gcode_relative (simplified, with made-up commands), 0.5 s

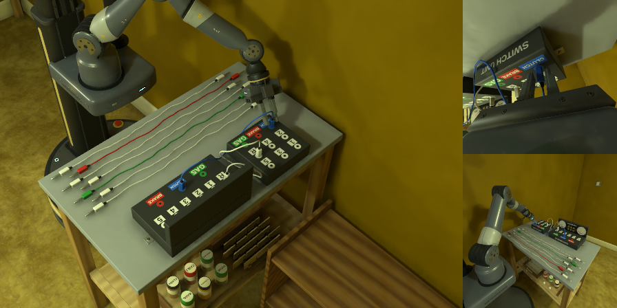R 662 236 875, 60 -16 -79, 25 97 0, 23. Base. Camera 1470 -729 2144, -47 46 -75, 68 73 2

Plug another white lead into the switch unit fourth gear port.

G91 G1 X-38.2 Y8.6 Z47.6 A5.1 B4.4 C-3.6 S26.8
